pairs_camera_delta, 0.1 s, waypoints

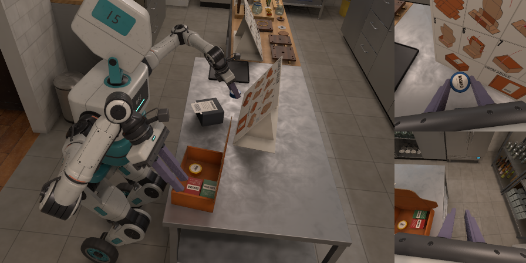R -45 133 848, 52 73 44, -27 63 -73, 26. L 185 -194 1587, 41 54 73, 37 64 -68, 54. Base. Camera 1023, 5 -74 -67

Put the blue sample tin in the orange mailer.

R: position x=-1 y=+0 z=-1 rotation rx=+0.5 ry=-0.4 rz=+0.2 | L: position x=-9 y=+40 z=-46 rotation rx=-0.4 ry=-0.4 rz=-0.4 grip=-5 | base forward=+0 left=+0 turn_left=+0.0
